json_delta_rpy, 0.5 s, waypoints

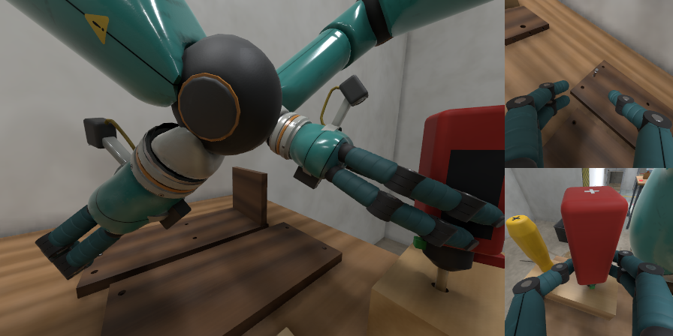R 195 -271 144, -87 -27 -41, -31 95 3, 35, tips 0 -24 143, 12 28 147, -12 28 147. L 446 -18 87, 70 38 -60, 58 -80 18, 54, tips 0 36 145, 12 -35 147, -12 -35 147. Base. Camera 173 -52 200, 82 -56 -14, -57 -83 0

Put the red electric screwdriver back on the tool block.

{"right": {"rotation": {"roll": 0.1, "pitch": 0.0, "yaw": 0.0}, "grip": 0.35, "thumb": {"thumb_x": 0.0, "thumb_y": -5.1, "thumb_z": 0.6}, "index": {"index_x": 0.0, "index_y": 4.8, "index_z": 0.5}, "middle": {"middle_x": 0.0, "middle_y": 4.8, "middle_z": 0.6}}, "left": {"position": {"x": -0.1, "y": 0.1, "z": 0.0}, "thumb": {"thumb_x": 0.0, "thumb_y": 0.3, "thumb_z": 0.0}, "index": {"index_x": 0.0, "index_y": -0.3, "index_z": 0.0}, "middle": {"middle_x": 0.0, "middle_y": -1.1, "middle_z": 0.0}}, "base": {"forward": 0.0, "left": -0.1, "turn_left": 0.0}}
